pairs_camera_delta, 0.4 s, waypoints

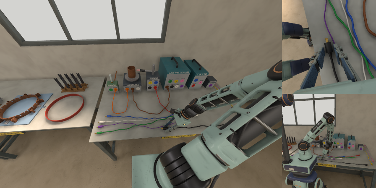R 195 249 700, -42 65 63, -6 -71 70, 32. Base. Head -4 46. Camera 1482, 0 -70 -72

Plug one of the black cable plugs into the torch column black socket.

rotation rx=+0.0 ry=+0.1 rz=-0.1 grip=-32 | base forward=+0 left=+0 turn_left=+0.0 | head pan=+0.1 tilt=+0.0
